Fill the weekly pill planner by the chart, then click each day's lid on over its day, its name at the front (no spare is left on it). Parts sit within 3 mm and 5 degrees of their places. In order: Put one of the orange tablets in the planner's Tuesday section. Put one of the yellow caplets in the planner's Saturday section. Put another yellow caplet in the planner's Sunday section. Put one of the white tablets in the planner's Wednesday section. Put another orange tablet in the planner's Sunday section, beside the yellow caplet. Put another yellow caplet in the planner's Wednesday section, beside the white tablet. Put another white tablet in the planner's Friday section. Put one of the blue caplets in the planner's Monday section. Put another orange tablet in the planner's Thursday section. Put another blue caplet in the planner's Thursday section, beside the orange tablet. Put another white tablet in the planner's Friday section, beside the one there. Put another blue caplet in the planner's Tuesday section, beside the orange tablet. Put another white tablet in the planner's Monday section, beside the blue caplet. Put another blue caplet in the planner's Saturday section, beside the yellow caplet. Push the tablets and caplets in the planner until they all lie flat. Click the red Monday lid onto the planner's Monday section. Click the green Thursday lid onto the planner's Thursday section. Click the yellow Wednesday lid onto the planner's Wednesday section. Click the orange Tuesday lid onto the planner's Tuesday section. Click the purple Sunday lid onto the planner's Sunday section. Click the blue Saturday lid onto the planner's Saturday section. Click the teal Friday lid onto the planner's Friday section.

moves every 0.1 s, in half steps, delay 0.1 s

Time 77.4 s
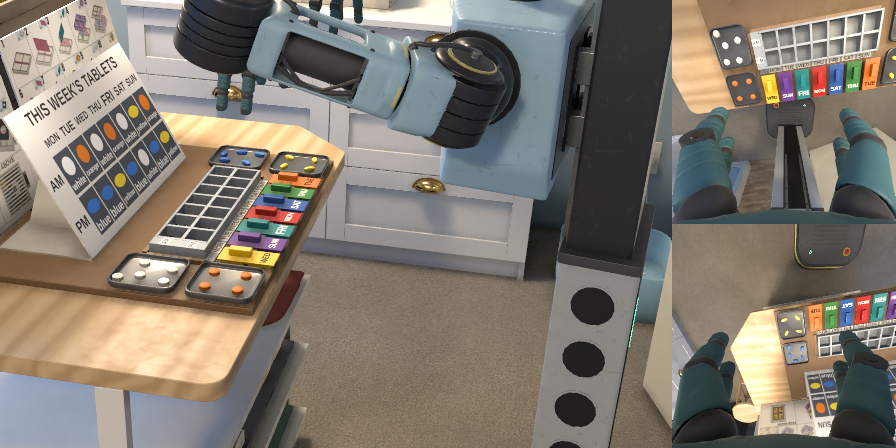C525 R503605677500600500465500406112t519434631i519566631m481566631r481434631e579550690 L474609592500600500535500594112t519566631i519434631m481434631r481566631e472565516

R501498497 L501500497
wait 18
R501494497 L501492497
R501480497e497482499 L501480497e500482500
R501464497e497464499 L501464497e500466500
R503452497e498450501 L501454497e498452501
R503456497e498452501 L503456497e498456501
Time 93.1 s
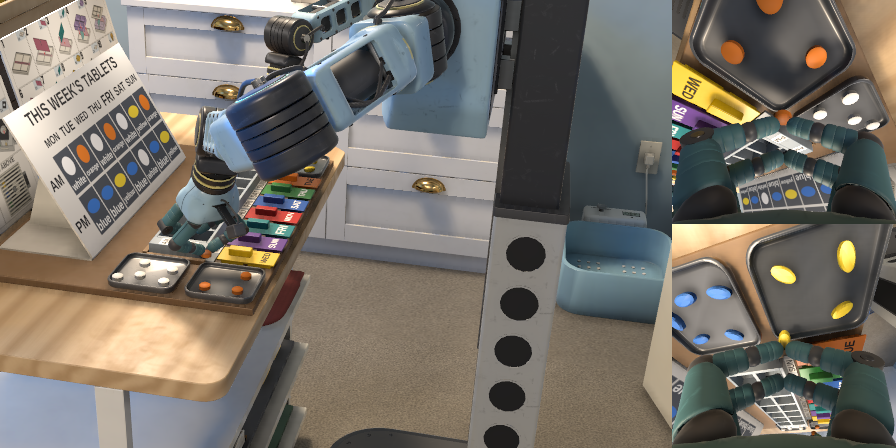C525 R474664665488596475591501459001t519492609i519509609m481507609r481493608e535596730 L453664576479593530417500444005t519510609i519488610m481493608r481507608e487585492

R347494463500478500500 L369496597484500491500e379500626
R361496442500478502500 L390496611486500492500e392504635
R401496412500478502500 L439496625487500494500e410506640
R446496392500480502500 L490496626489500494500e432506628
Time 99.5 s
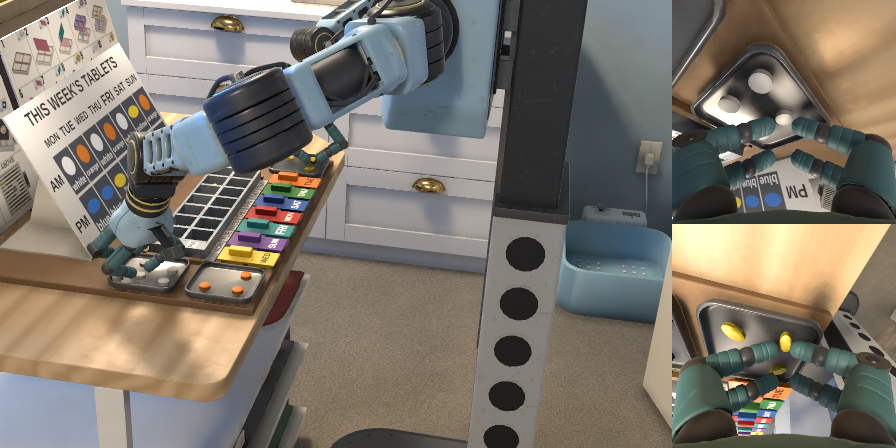C525 R495671674502596472600500507008t519488609i519512609m481512609r481487609e549589733 L431670568474592530425500434012t519514609i519486609m481485609r481514609e483586495

Rt500505500i500495500m500495500r500505500 Lt500495500i500505500m500504500r500495500
Rt500505500i500497500m500495500r500505500 Lt500495500i500505500m500504500
Rt500499499i500500499m500495500r500505499 Lt500499500i500501500m500504501r500495501
Rt500501498i500497498m500500499r500501499 Lt500500499i500500499m500504500r500495500
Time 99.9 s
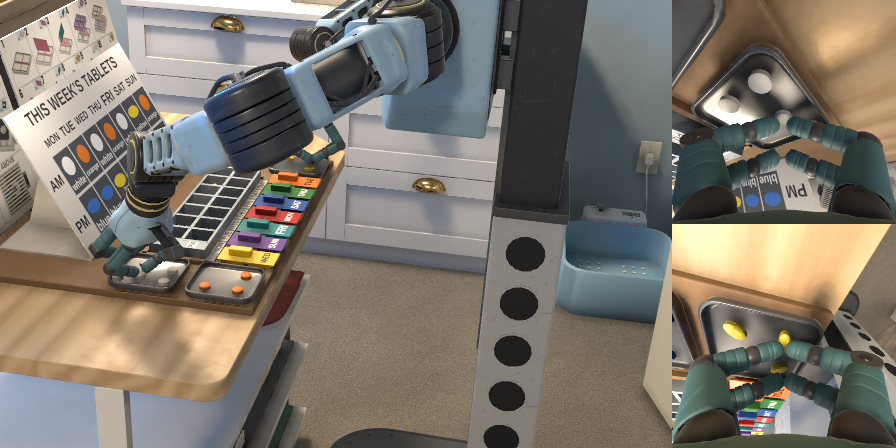C525 R494671674502596473600500507001t519492610i519509610m481507609r481493610e549589733 L431670568474592530425500434005t519510610i519488610m481489609r481509609e483585495

Lm500505500r500496500
Rt500503499m500500498r500501498 Lm500505500
Rm500499499 L502500500t500499499i500502499m500501499r500499499
Rr500501499
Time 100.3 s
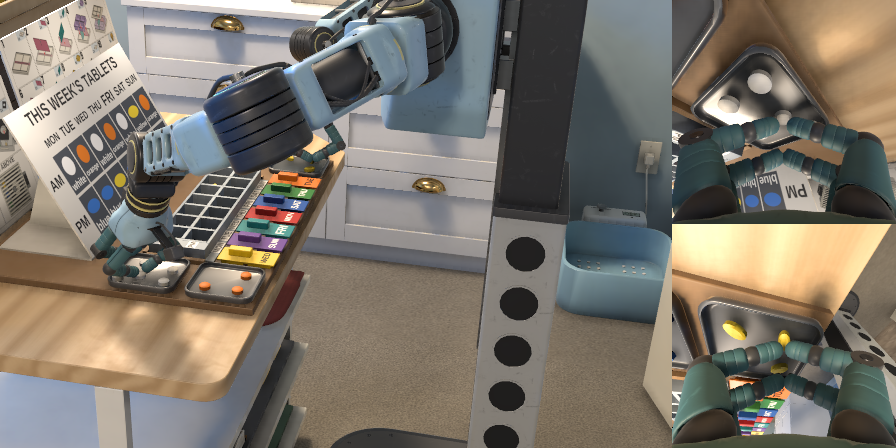C525 R494671674502596473600500507001t519492609i519509610m481507608r481493609e549589733 L431670568474592530425500434006t519510609i519488609m481493610r481506610e483585495

R504494501t500502499 L502492500t500498499i500503499
R504488501 L502484502
R502474500500502500500 L501470508500500498500
R495464495 L501458518498502498500
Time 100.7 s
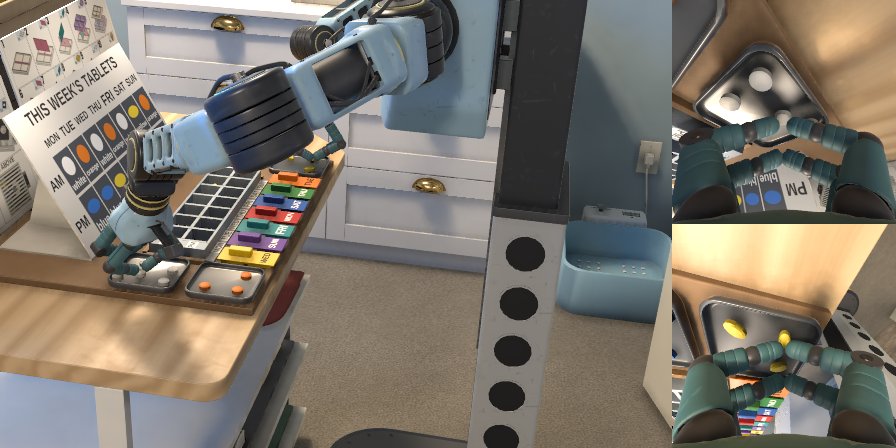C525 R495670674502596472600500507001t519492609i519509610m481507608r481493608e549589733 L431669568474592530425500434005t519510609i519488610m481492609r481506609e483585494

R480458479500506500500 L502458544495504497500
R459458463500510500500 L502464577493506495500
R432470439500516500500 L501478618490508492500e412500585
R408482421500522500500 L501490648486510490500e393498617
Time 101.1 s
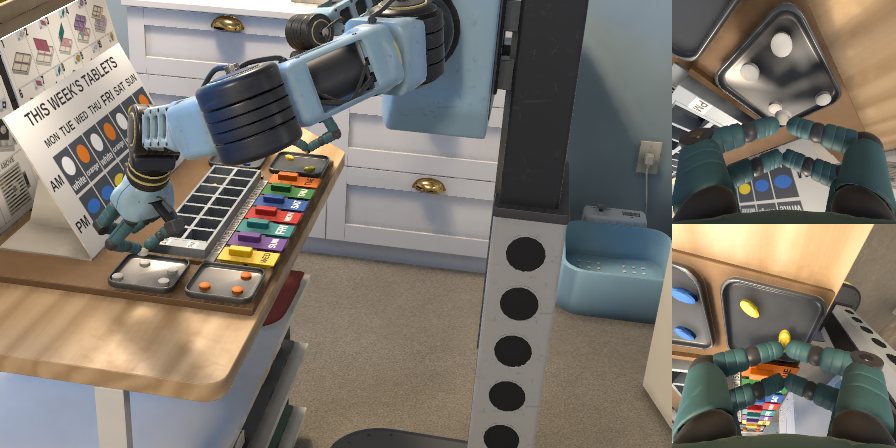C525 R491664671501596473600500503001t519492609i519509610m481507608r481493608e548589733 L431663576477593528424500436005t519510609i519488610m481492609r481506609e480584497

R396492409500524500500e373560462 L502496666486510488500
R393496404500526500500e369554453 L505500672484512489500
R402500410500524502500 L515500662486510490500
R419504423500520502500 L530498643486510492500
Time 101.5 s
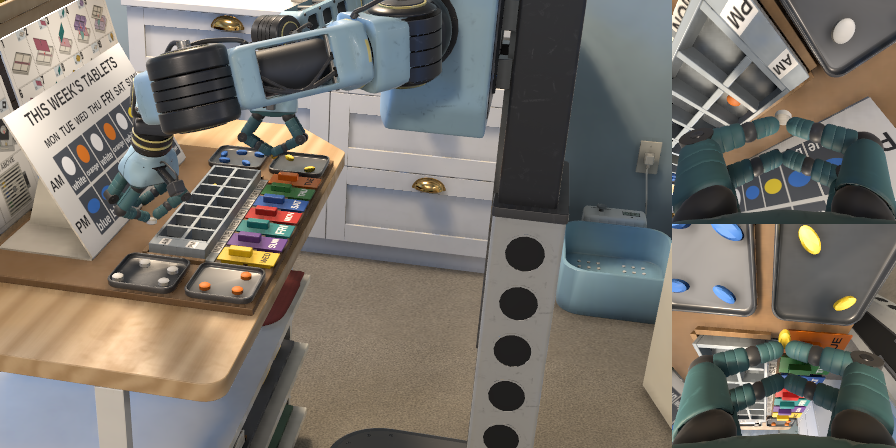C525 R475663657499596473600499491001t519492609i519509610m481507608r481493608e530597728 L431663601484596521420500440005t519510609i519488610m481492609r481506609e464585517

R441506442 L550500605491508494500
R460508460500508502500 L565504569493506493500
R480506477 L564508537495504497500
L552512519
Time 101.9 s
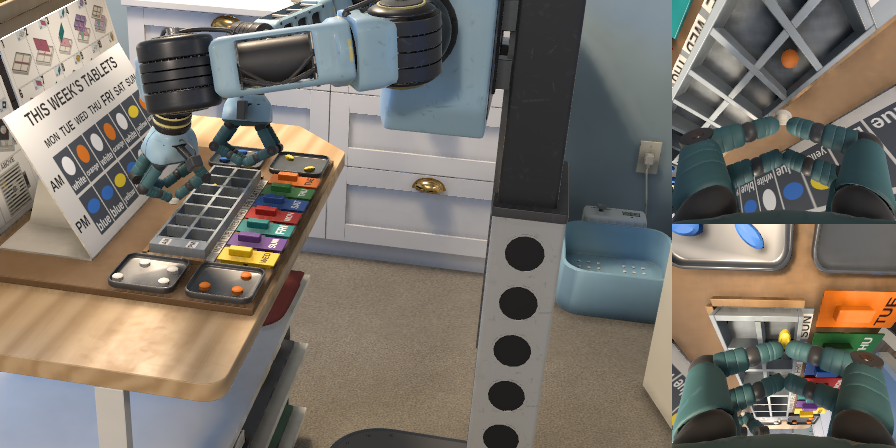C525 R465664648497596473599499484001t519492609i519509610m481507608r481493608e517602721 L438664617489598516418500443005t519510609i519488610m481492609r481506609e457586536

L534510508498502498500
R500500498 L519506503500502498500
hold
hold
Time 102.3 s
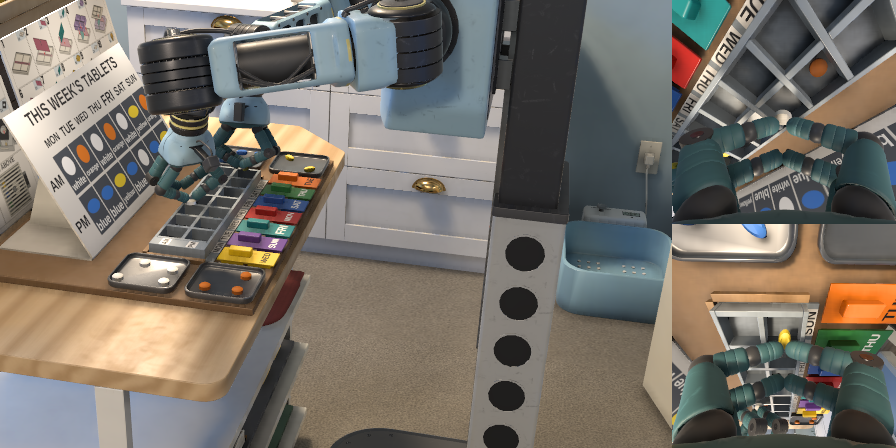C525 R464664648496596473599499483001t519492609i519509610m481507608r481493608e516603720 L443665619490598515417500444005t519510609i519488610m481492609r481506609e457587538

hold
R502506498498492502500 L500506498
R504514497498486502500 L497514496500500502500
R504518497498486502500 L497520496
R504518497 L500520498
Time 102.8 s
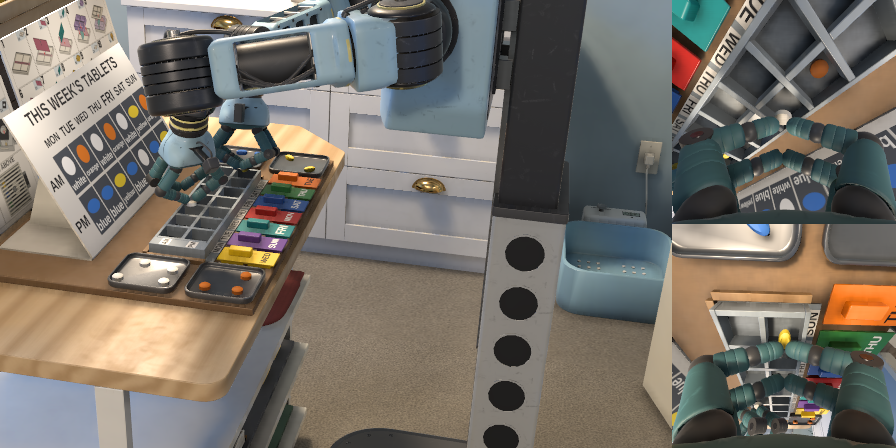C525 R464665647496596473599500486001t519492609i519509610m481507608r481493608e516603720 L443666619490598515417500445005t519510609i519488610m481492609r481506609e457588538

R502514498 L502514498
L502508498
L502504498
hold
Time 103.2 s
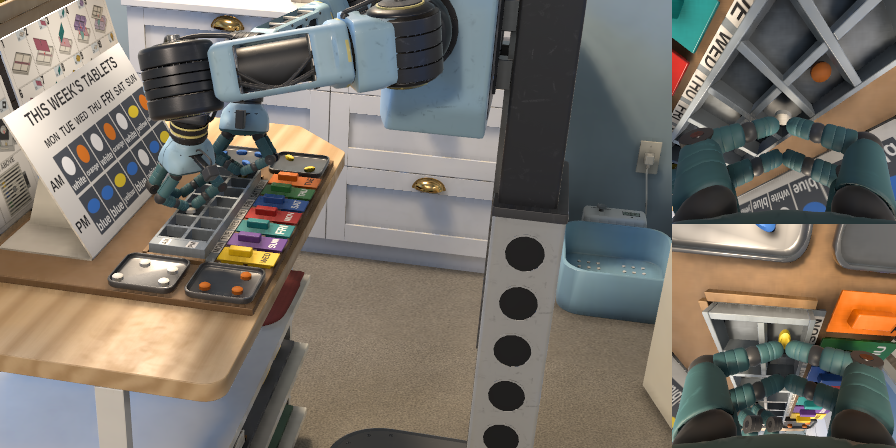C525 R464668647497596472599500490001t519492609i519509610m481507608r481493608e516604720 L443669619490598515417500445005t519510609i519488610m481492609r481506609e457589538

hold
Ri500496498
hold
hold
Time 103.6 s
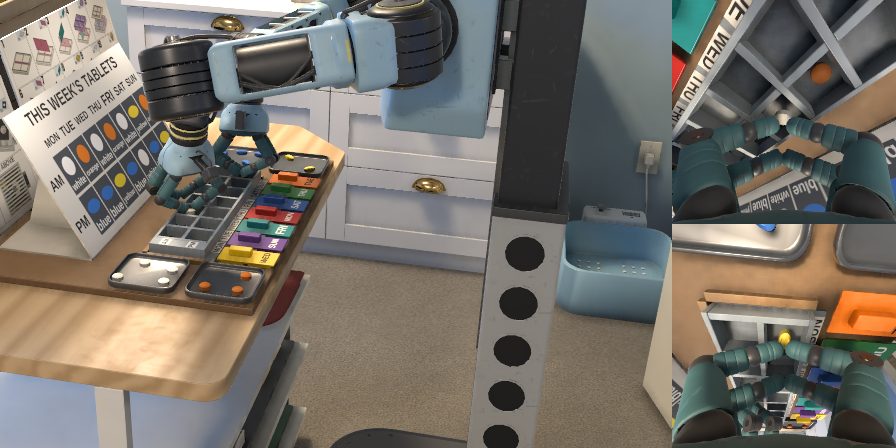C525 R464668647497596472599500490001t519492609i519509610m481507608r481493608e516604720 L443669619490598515417500444005t519510609i519488610m481492609r481506609e457589538

R502500498t500501500i500498499 L502498500t500499500i500502499
Rt500500499i500500499m500501500r500501500 L500498502t500501500i500501500m500501500r500501500
Rt500498500i500503500m500502500r500498500 Lt500502500i500498500m500498500r500502500
R502498498t500495500i500505500m500505500r500495500 Lt500505500i500495500m500495500r500504500
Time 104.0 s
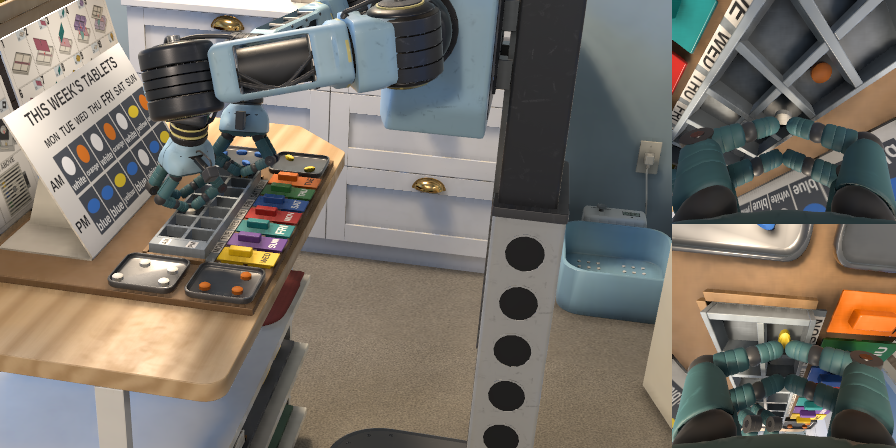C525 R464668647497596472599500490001t519492609i519509610m481508608r481493609e516604720 L443669619490598515417500444005t519510609i519488610m481492609r481506609e457589539

R502492500t500494500i500506500m500506500r500493500 L502494498t500504500i500496500m500494500r500508500
R504484501500498500500i500504499 L503486495i500499499
R507476507502492500500 L504474489
R515470516502482500500m500501501 L507468481502500502500
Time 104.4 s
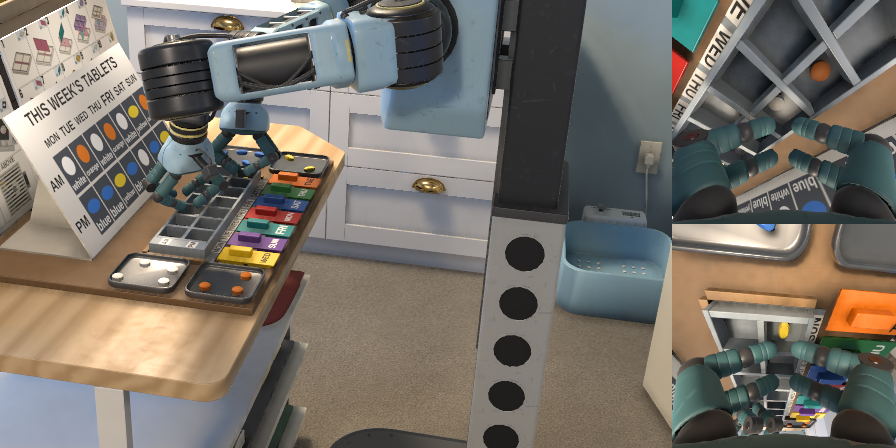C525 R465667647497596472600500490012t519486609i519515610m481513608r481487609e516604720 L443668619490598515417500444013t519514609i519485610m481486609r481513609e457589538

R528472533500468500500i500499500 L513470457505500503500e509478448
R544478553500454500500i500499500 L519476427507500505500e520476417
R560488572500436500500 L527484393509500506500
R571494589502422500500 L533490366512500508500
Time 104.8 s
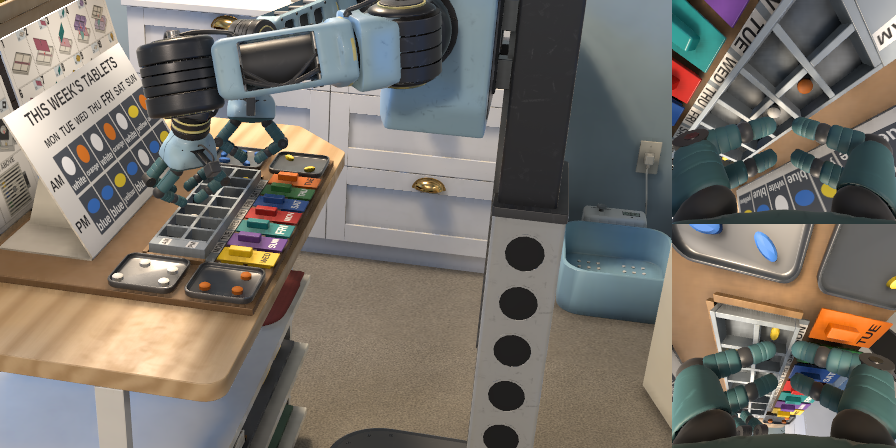C525 R469663653501596472600501508012t519486609i519514609m481514609r481486609e519601723 L445663612487598518417499445013t519514609i519485609m481486609r481514609e458586532

R576498596502414500500 L537494347514500508500
R575500598502416498500 L538496339516500507500
R567504589502426498500 L540496338516500507500
R557510579502440498500 L539498345514500510500
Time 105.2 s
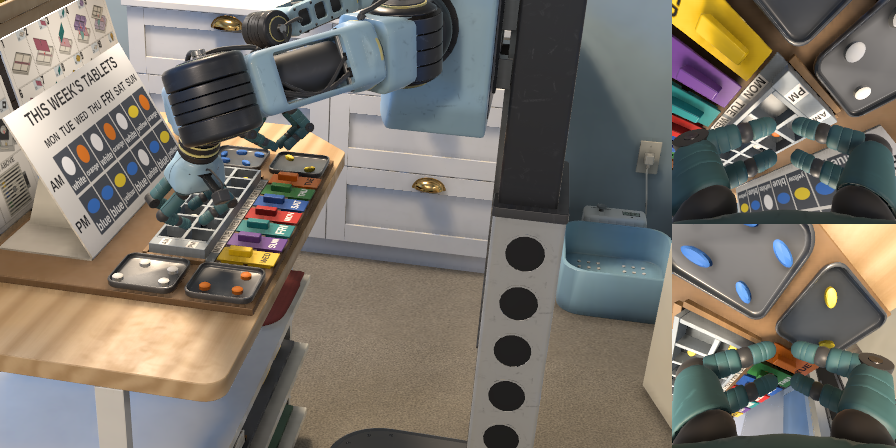C525 R482663669514596477585501553012t519486609i519514609m481514609r481486609e532594730 L450662586483595527417500445013t519514609i519485609m481486609r481514609e476584501

R545514559500458498500 L538504361512498508500
R532516543500474498500 L532510382509498506500
R519514525 L523514414
R508508513502494500500 L514516443502500502500
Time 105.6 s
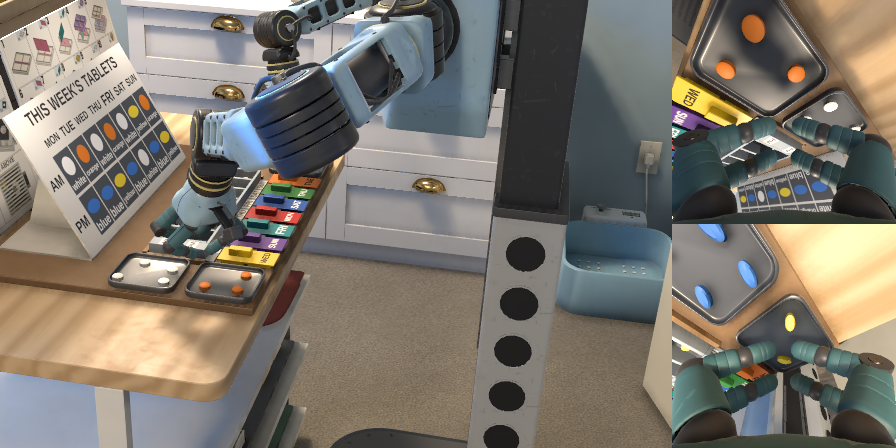C525 R487665677518596479574501568012t519486609i519514609m481514609r481486609e537592731 L455663568479592532417500444013t519514609i519485609m481486609r481514609e495583487

L509512470
hold
hold
L502500498
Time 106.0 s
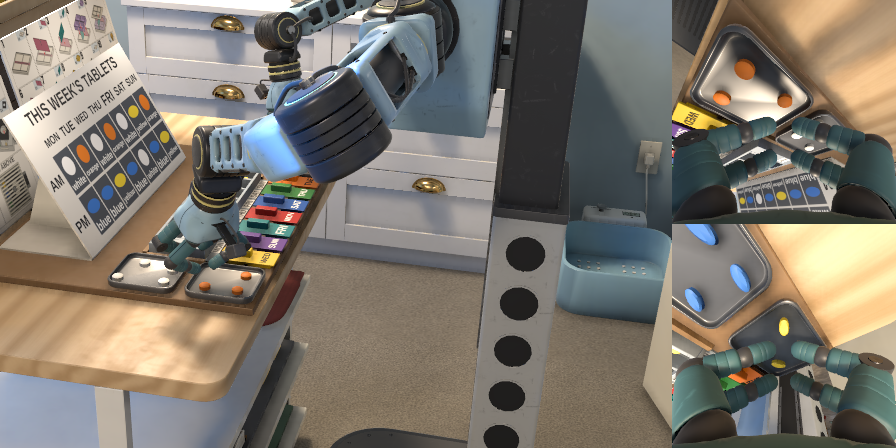C525 R488665678519596481572500569012t519486609i519514609m481514609r481486609e538592731 L456665562478592532417500444013t519514609i519485609m481486609r481514609e503582484

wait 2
R502510502t500498500i500502500m500502500r500498501 L500508500t500504500i500497500m500496500r500504500
R502520502 L502518500500500502500
R502528502r500498500 L502526500i500497500m500497500r500503500
R502528500498500500500 L502528500t500501500
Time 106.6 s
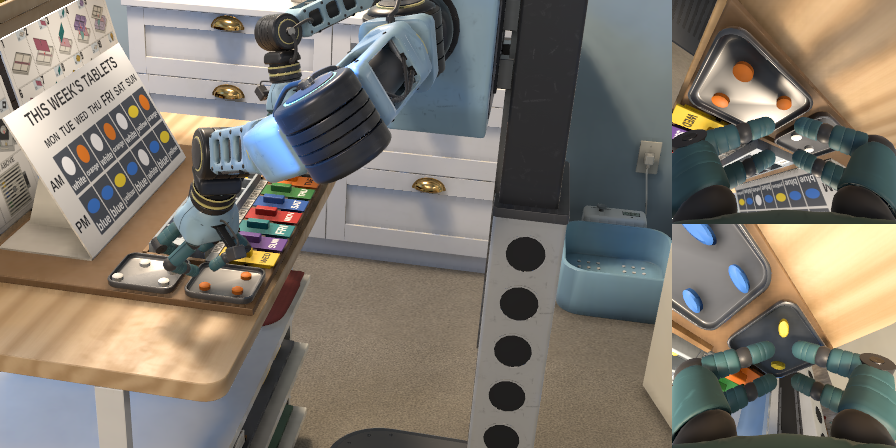C525 R488667678519596481572500569015t519484609i519515609m481515609r481485609e537593731 L456666562478592532417500444017t519517609i519484609m481483609r481517609e502582484

R502524500 L500522500
R502518500 L502518500
R502510500500500500500
hold
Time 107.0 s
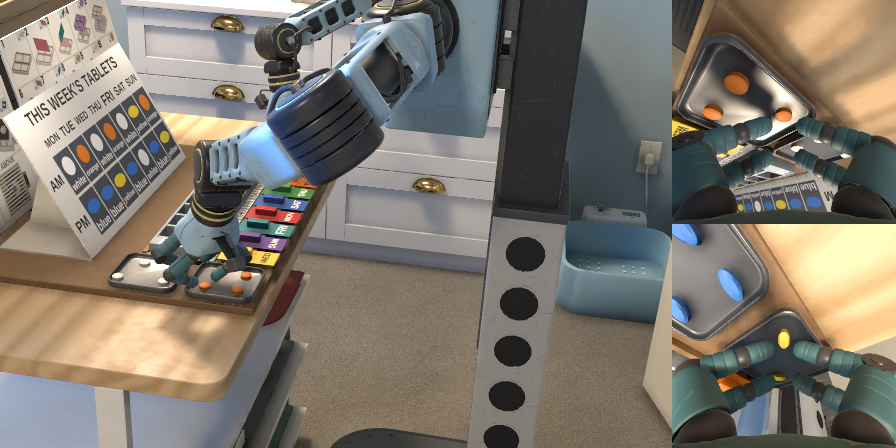C525 R488671678519596480572500569016t519484609i519516609m481516609r481484609e537594731 L456670562478592533417500444020t519518609i519482609m481482609r481518609e500583485

hold
hold
R500500500t500505500i500495500m500495500r500505500 L500500500t500495500i500505500m500505500r500495500
hold
Rt500505500i500495500m500495500r500505500 L500498498t500495500i500505500m500505500r500495500
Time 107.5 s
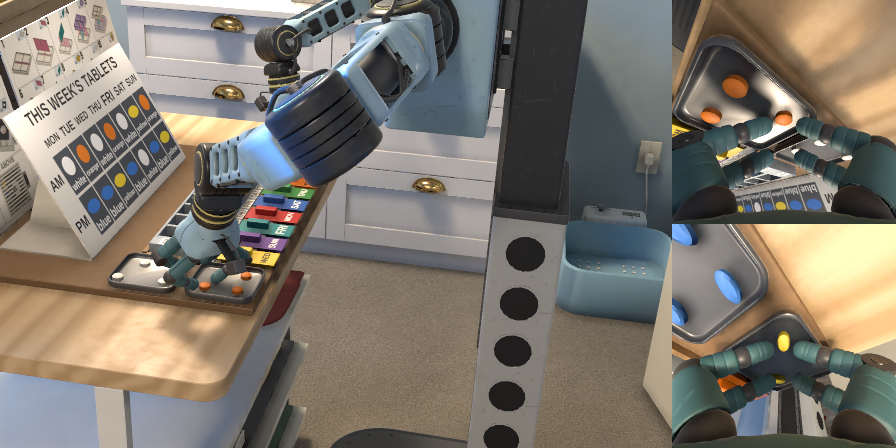C525 R488671678519596480572500569014t519485609i519515609m481515609r481485609e537594731 L456670562478592533417500444018t519517609i519483609m481483609r481517609e500583485

Rt500505500i500495500m500495500r500505500 Lt500495500i500505500m500505500r500495500
Rt500505500i500495500m500495500r500505500 Lt500495500i500505500m500505500r500495500
Rt500505500i500495500m500495500r500505500 Lt500495500i500505500m500505500r500495500
Rt500499499i500500499m500495499r500505500 Lt500500499i500500499m500505500r500495500
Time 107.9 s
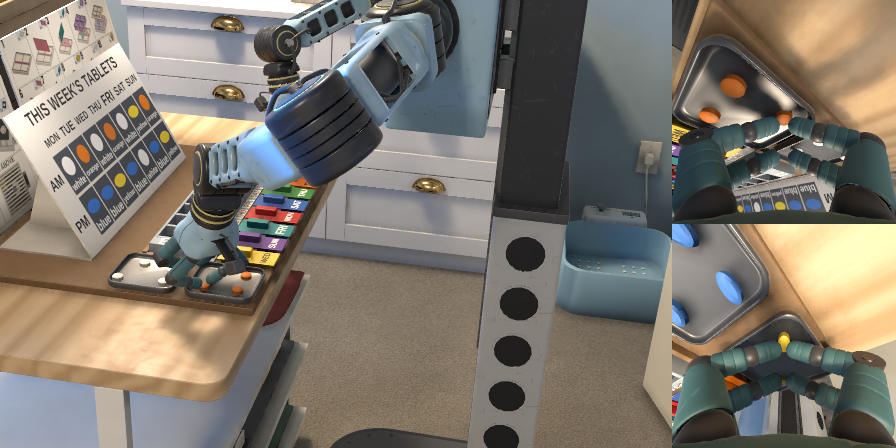C525 R488671678519596480572500569002t519491610i519509609m481509609r481491609e537594731 L455670562478592533417500444006t519511609i519489609m481489609r481511609e500583485

Rt500501498i500498498m500499499r500500499 Lt500500499i500500499m500505500r500495500
Lt500498498i500503498m500501499r500499499
Rt500503500i500497499r500500499
Rt500502500m500499499r500501499
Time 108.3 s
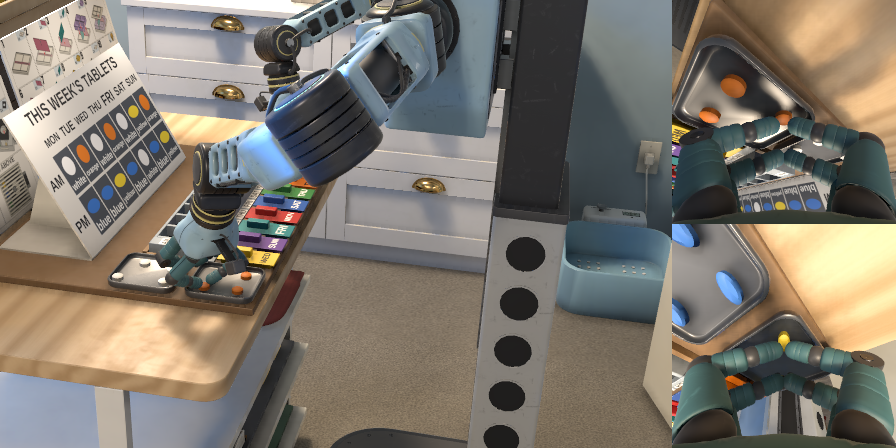C525 R488671678519596480572500569001t519491609i519509609m481507609r481492609e537594731 L455670562478592532417500444006t519511609i519489609m481493609r481507610e500583485

R502498500
R502494500 L502494502
R504486501 L503484504
R502476502500504500500 L499470506
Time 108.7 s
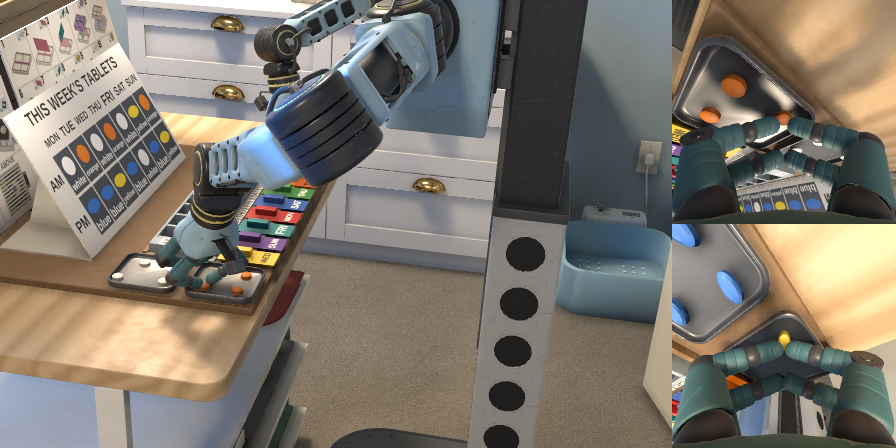C525 R488671678519596480572500569001t519492610i519509610m481507609r481492608e537594731 L456670562478592532417500444006t519510609i519489610m481493608r481507609e500583485

R502468502500510500500 L490458512
R500466500500526500500 L469456532498500498500
R496470501500544500500 L443464557495500497500e415498538
R492474503500564500500 L414478585493500495500e370496568
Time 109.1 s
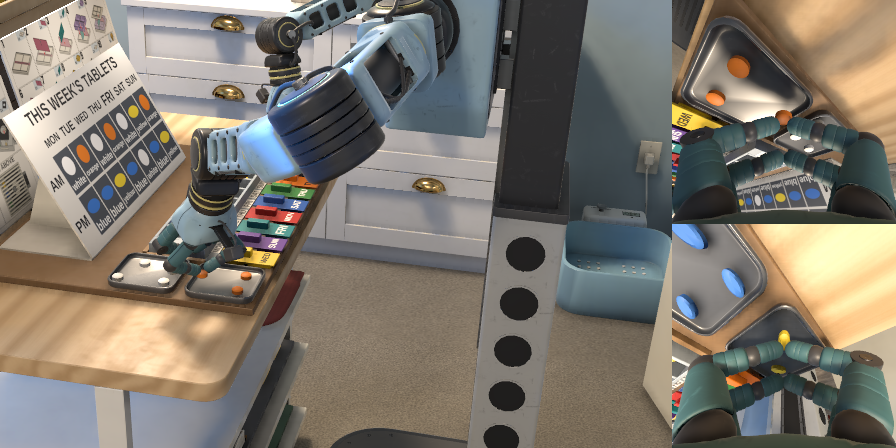C525 R488667678518596479576500565001t519492610i519509610m481507609r481492608e538592731 L454665564478592532417500444006t519510609i519488610m481493608r481507608e500583485

R489478506500578500500 L393488607493500495500e350492594
R488480510500588500500 L386494622493500495500
R490480512500590500500 L393496637493500497500
R493484516500584500500 L424496652493500497500
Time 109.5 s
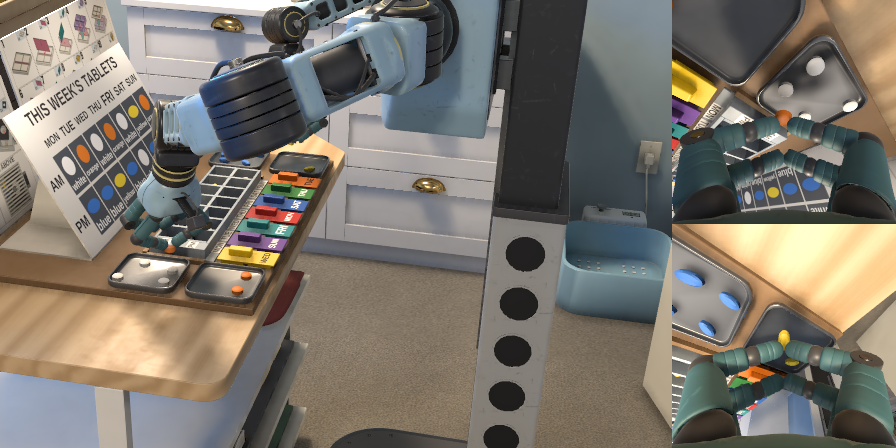C525 R486663679509596474594500533001t519492610i519509610m481507609r481492608e543590733 L439663578481594529417501444006t519510609i519488610m481493608r481507608e479582498

R495488515500572500500 L459498666493500497500
R497492515500554500500 L495498676493500495500e418510663
R498494511498536500500 L518500680493500495500
R499496506498520500500 L533500681493500497500
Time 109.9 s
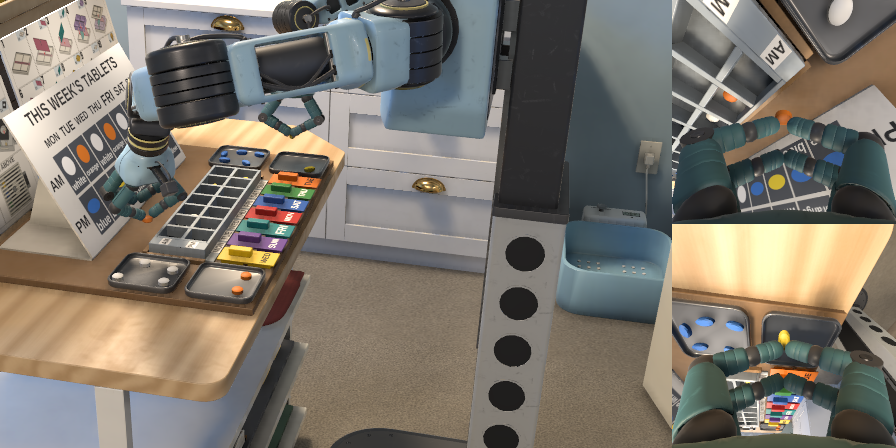C525 R484661681498596473600500492001t519492610i519509610m481507609r481492608e549586733 L429663602484596525417500444006t519510609i519488610m481493608r481507608e462584521

L539500680493500497500
R502498500500504500500 L539500680493500497500
L540500678493500495500
L547500666493500495500
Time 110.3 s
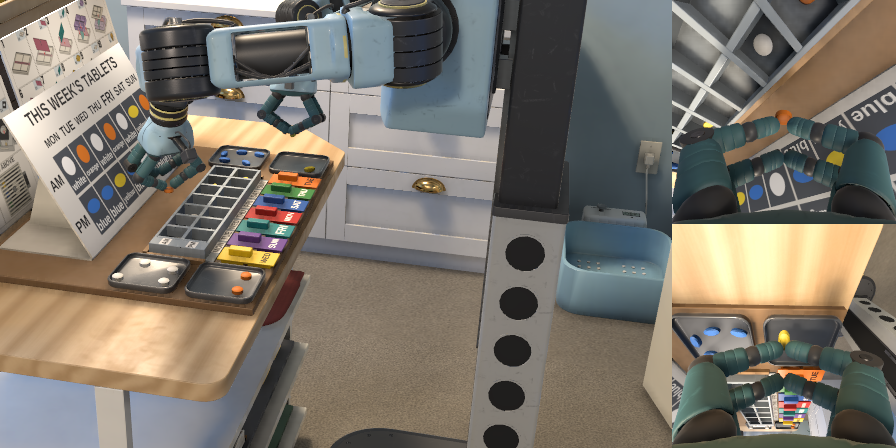C525 R484661682496596473599500483001t519492610i519509610m481507609r481492608e550585733 L434663634487597519417500445006t519510609i519488610m481493608r481507608e456587555

L555500648495500497500
R502498498 L569502611496500499500
L576504574498500498500t500498500i500504497
L570510540
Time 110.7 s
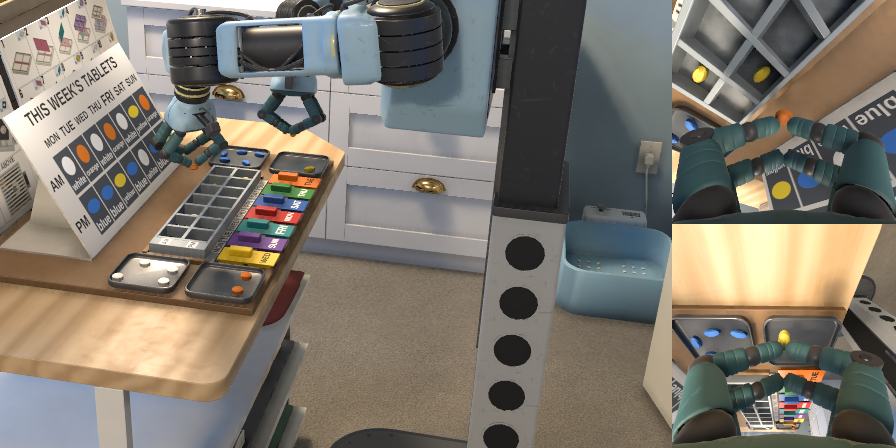C525 R484661682496596473599500483001t519492610i519509610m481507609r481492608e550585733 L442663655490598516417500445006t519510609i519488610m481493608r481507608e460589573

L554512519
L534510508
hold
hold
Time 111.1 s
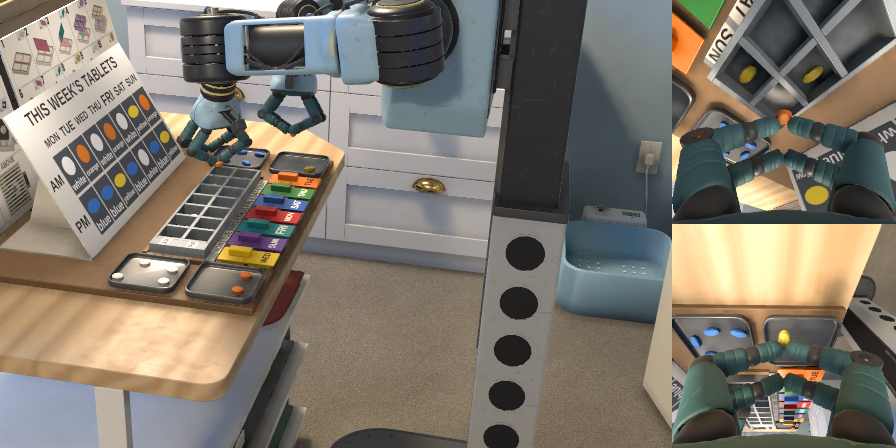C525 R484661682495596473599500483001t519492610i519509610m481507609r481492608e550585733 L451665660490598515417500444005t519510610i519489610m481493608r481507608e462590578

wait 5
L501500496
hold
hold
hold
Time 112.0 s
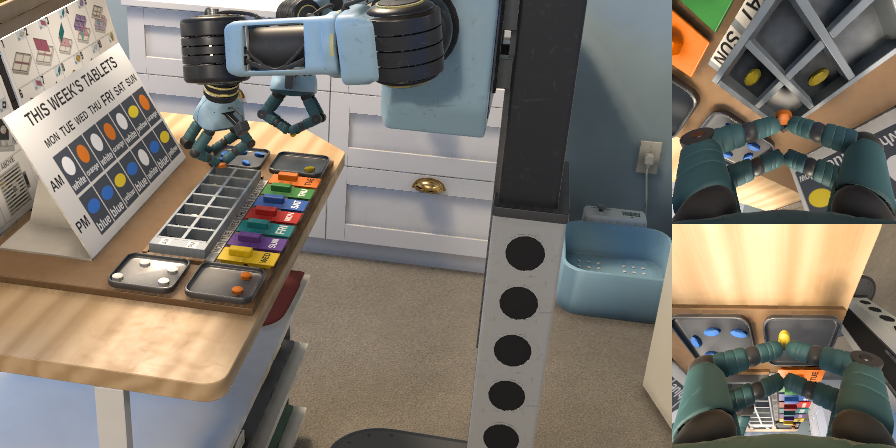C525 R484661682495596473599500483001t519492610i519509610m481507609r481492608e550585733 L452665660490598515417500444005t519510611i519489610m481493608r481507608e463591578

L502506498
L502512498
L502516498
L502516498t500497498i500503499
L502514498
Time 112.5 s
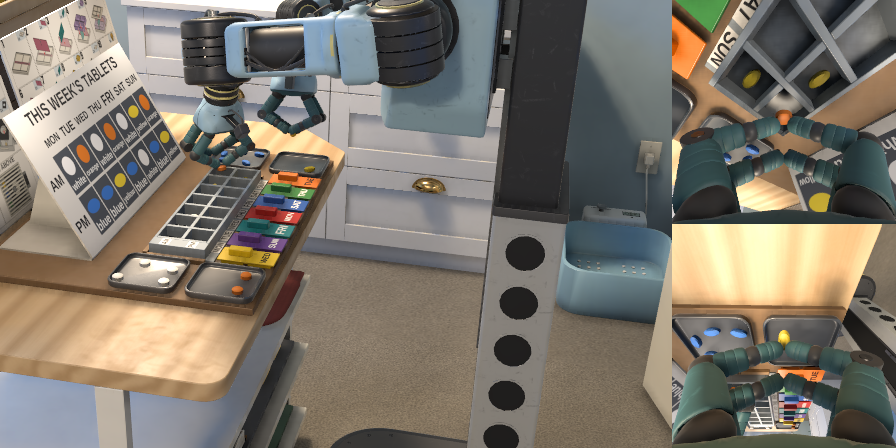C525 R484661682495596473599500483001t519492610i519509610m481507609r481492608e550585733 L452667660490598515417500444005t519510611i519489609m481493608r481507608e463591578

hold
hold
hold
hold
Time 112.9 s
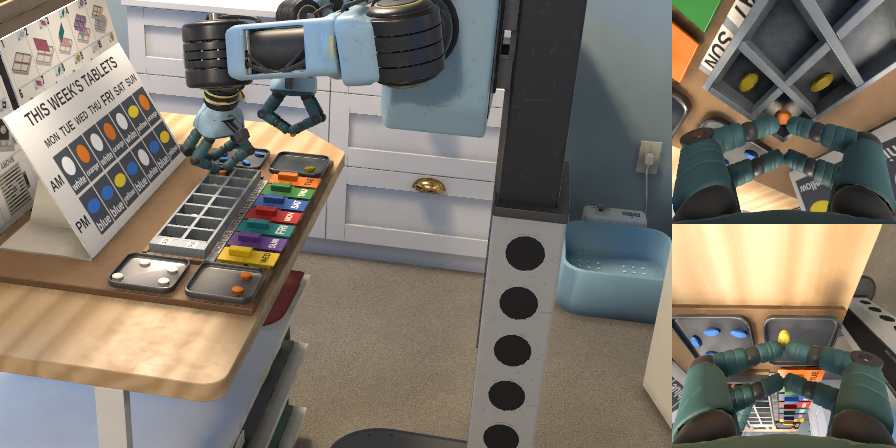C525 R484661682495596473599500483001t519492610i519509610m481507609r481492608e550585733 L452669660490598515417500445005t519510610i519488610m481493608r481507608e463592578

L500500498t500499499i500503498
L500500500i500501500
Lt500501500i500499500m500499500r500501500
L502498500t500504500i500496500m500496500r500504500
L502492498t500505500i500495500m500495500r500505500e499490504
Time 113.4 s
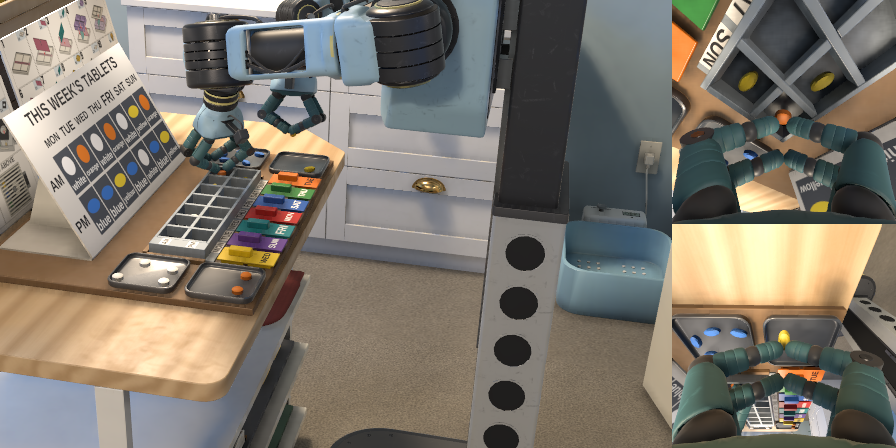C525 R484661682495596473599500483001t519492610i519509610m481507609r481492608e550585733 L451669660490598515417500444006t519510610i519488611m481492608r481508609e463593579

R501498496 L503484495t500504500i500495500
R498498488 L500474488i500498500m500497500r500503500
R495498474i500497497 L496468476500498502500i500501499m500498500r500502500
R490500447 L491470451502498502500
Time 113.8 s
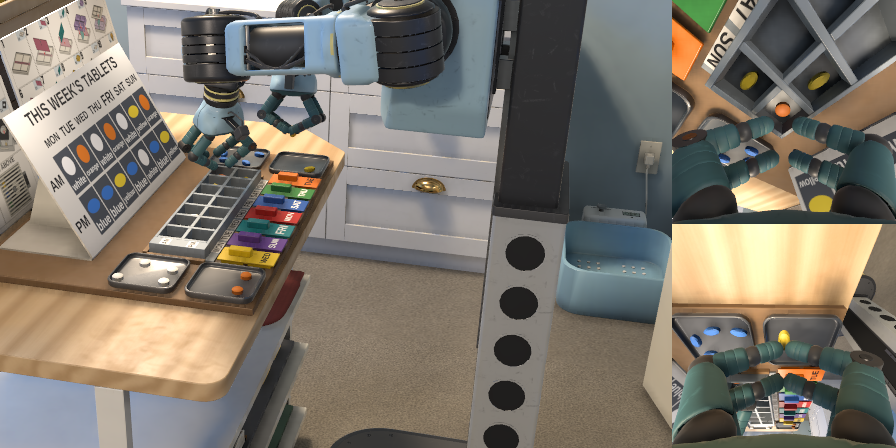C525 R484661681495596473599500483001t519492610i519509610m481507609r481492608e550586733 L451667660490598515417500444015t519515610i519483611m481487608r481513609e463591578

R485500419e442530492 L484478422505496503500i500502499m500499501
R477502386e414544485 L476486389507494505500t500499499r500501500
R471502361 L469492361507494507500
R467502343 L464496344509492506500m500499500
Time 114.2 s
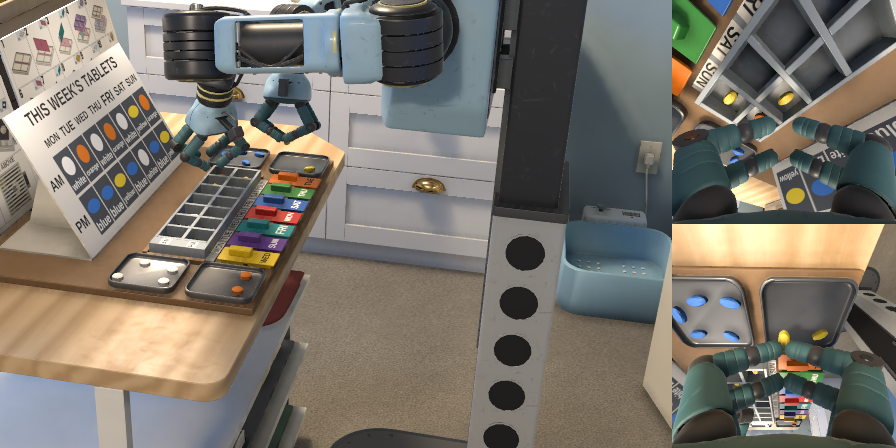C525 R481661669496596473599500483001t519492610i519509609m481507609r481492608e542590732 L448663648487598518418500443013t519515609i519485610m481486609r481514609e458587567

R468502333 L464498336509492506500
R467502329 L464496334509492506500
R466502325 L464498334509492506500e525482337
R464500326 L464498334507492507500e540482342
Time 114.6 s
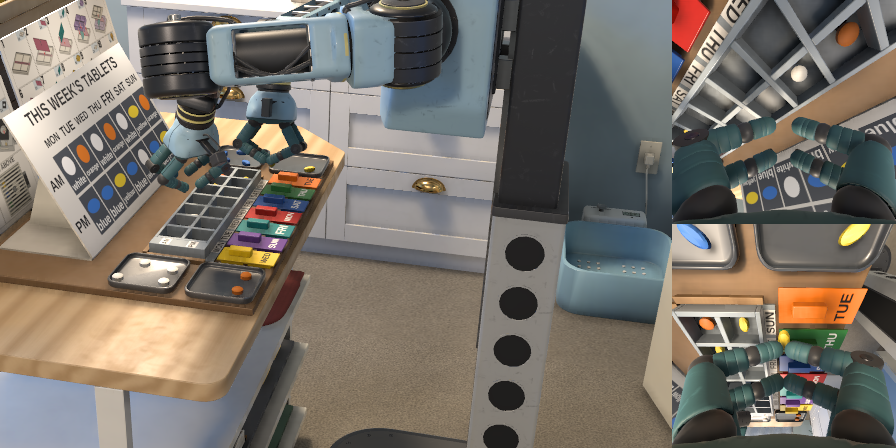C525 R475662644496596473599499483001t519492610i519509609m481507609r481492608e521601724 L442663623482596523421500439013t519514609i519485610m481486609r481514609e456584542

R465500328 L464498334507492507500e557484343
R459500341 L466498335507492507500e570486351
R452502360498498502500 L467498341509492506500
R439502397 L470504359507494505500
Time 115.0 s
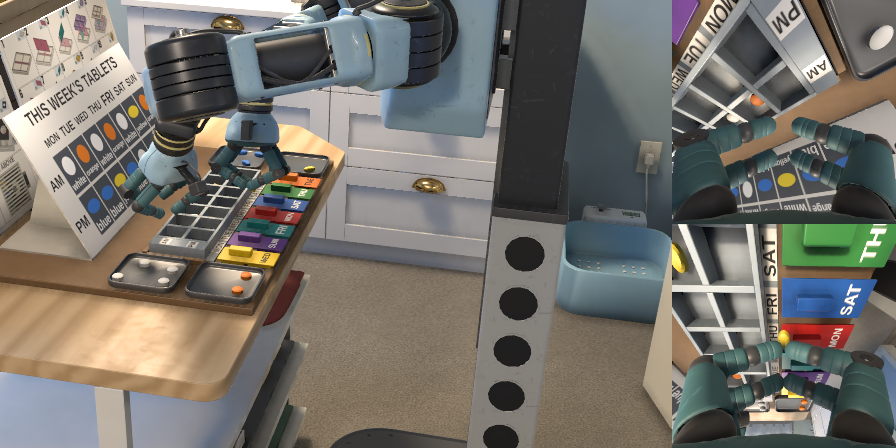C525 R469662618496596474599499483001t519492610i519509609m481507609r481492608e502609705 L436662598477594527423500436013t519514609i519485610m481485609r481514609e463581517

R429504434 L475508385505496505500
R435508465 L483514416503496504500
R448510485 L490516445
R469508497 L495512470
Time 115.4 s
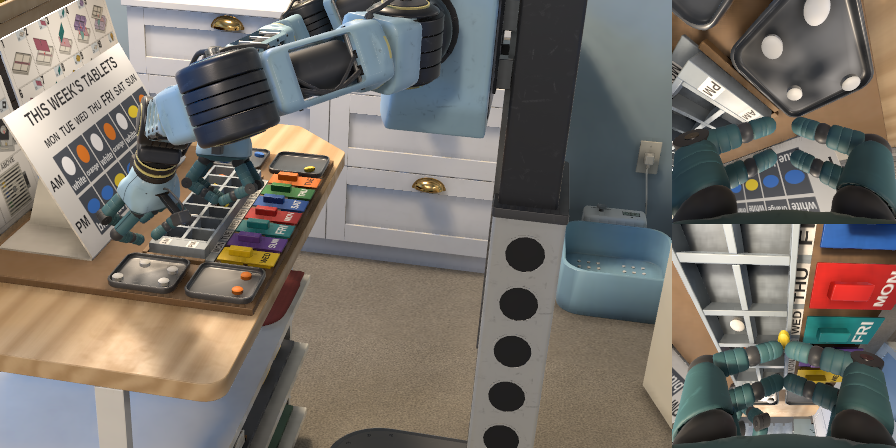C525 R459663606497596473599499484001t519492610i519509609m481507609r481492608e493610691 L432664580475592529425500434013t519514609i519485610m481485609r481514609e475581501

hold
hold
hold
Rt500502498i500498499
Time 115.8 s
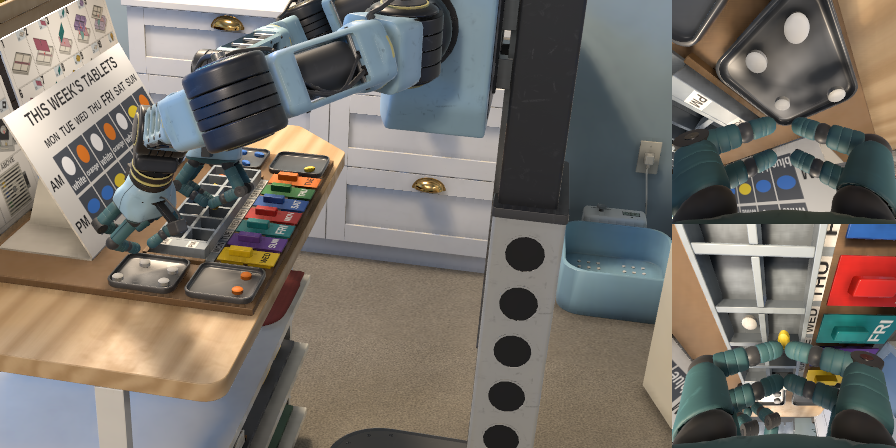C525 R456664606496596473599500484001t519492610i519509609m481507609r481492608e493610689 L431665577474592529425500434013t519514609i519485610m481485609r481514609e477582499

hold
hold
hold
L503498504
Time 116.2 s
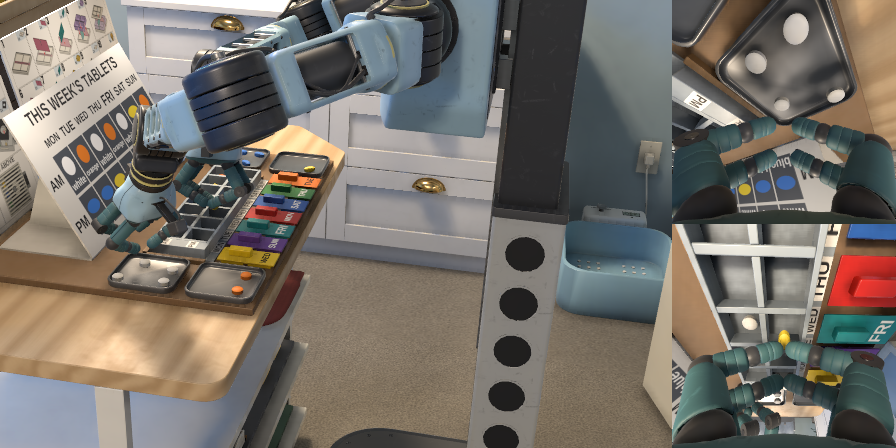C525 R456664606496596473599500484001t519492609i519509609m481507609r481492608e493610689 L431665577474592529425500434013t519514609i519485610m481485609r481514609e477582499

L503498506
hold
hold
hold
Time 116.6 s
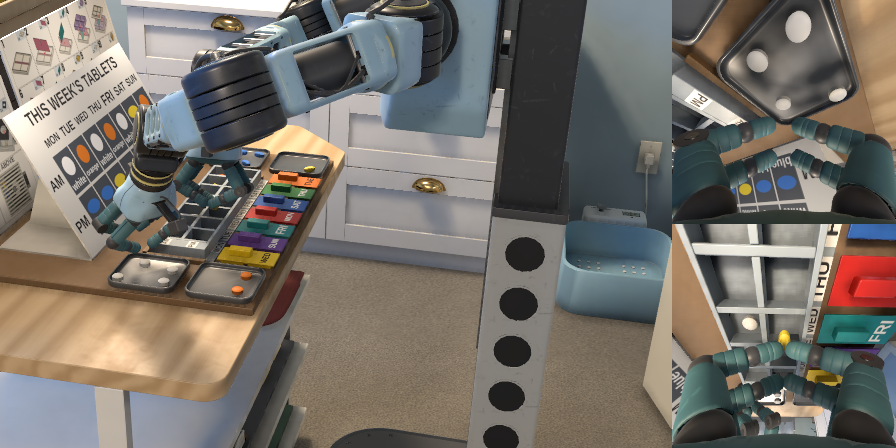C525 R456664606496596473599500484001t519492609i519509610m481507609r481492608e493610689 L431665578474592529425500434013t519514609i519485610m481485609r481514609e477582500

hold
R503508504 L503506504t500504500i500497499m500497500r500504500
R503516506500498502500 L503514504500502500500
R503520506 L503522504m500497500
R503518506 L503524504
R503514504500498500500 L502522502i500499500
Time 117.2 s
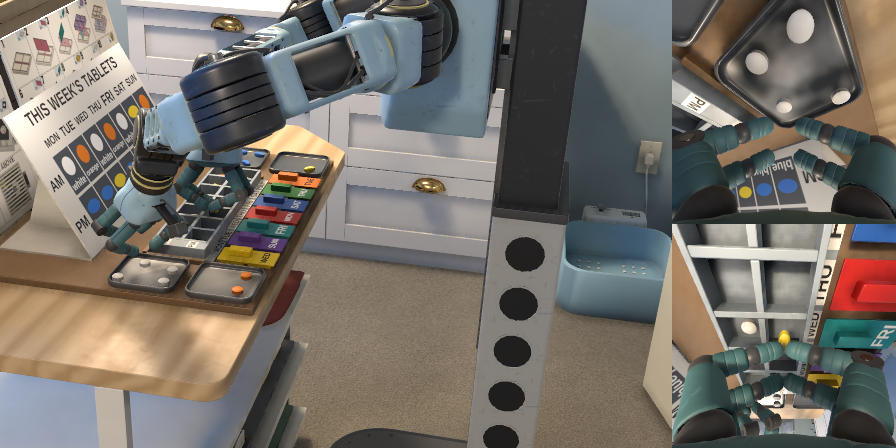C525 R456666606495596473599500485001t519492609i519509610m481507609r481492608e493611690 L431667578474592529425500434019t519518609i519483609m481483609r481518609e476583500

L502518502
hold
hold
hold
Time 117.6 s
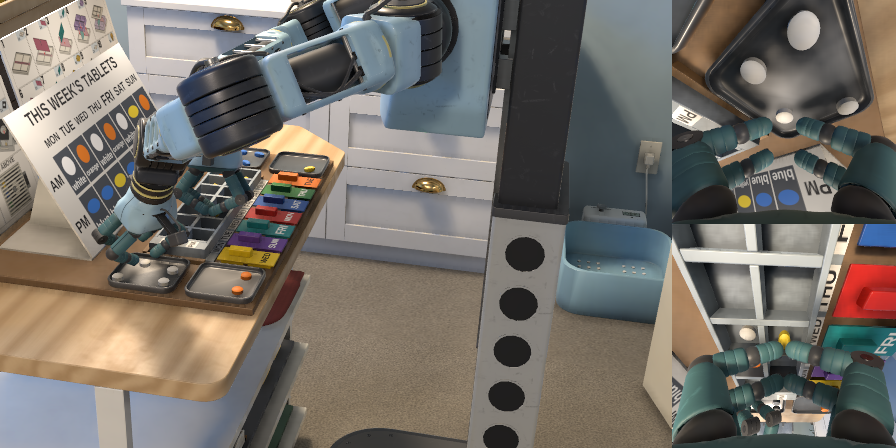C525 R456668607496596473599500485001t519492609i519509610m481507609r481492608e493611690 L431670578475592529425500434020t519518609i519482609m481482609r481518609e475584501

hold
R504500499t500501500 L504498499t500495500i500505500m500505500r500495500
Ri500499500
Rt500499500i500501500m500501500r500499500 Lt500495500i500505500m500505500
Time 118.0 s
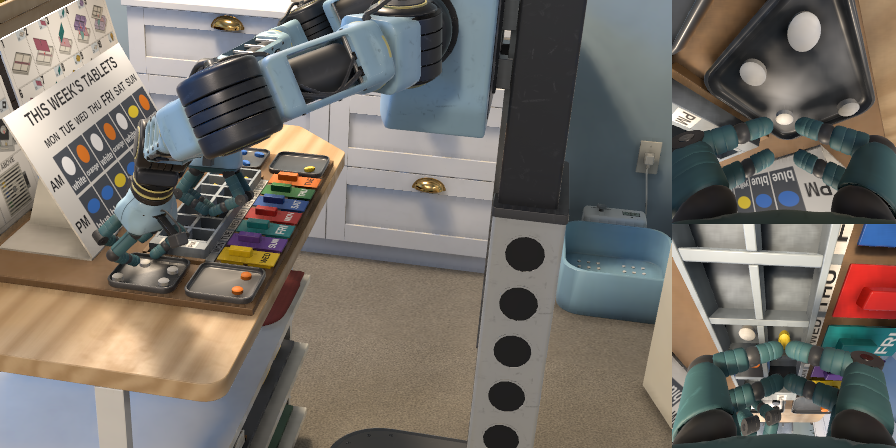C525 R456668607496596473599500485001t519492610i519509609m481507609r481492608e493611689 L431670578474592529425500434015t519516609i519484609m481484609r481516609e475584501

R502498500t500497500i500504500m500504500r500496500 Lt500495500i500505500m500505500r500495500
R502492502t500494500i500506500m500506500r500494500 Lt500495500i500505500m500505500r500495500
R501486504500502500500i500504500m500506500 Lt500495500i500505500m500505500r500495500
R500476512500506500500 Lt500499500i500500501m500505500r500495500
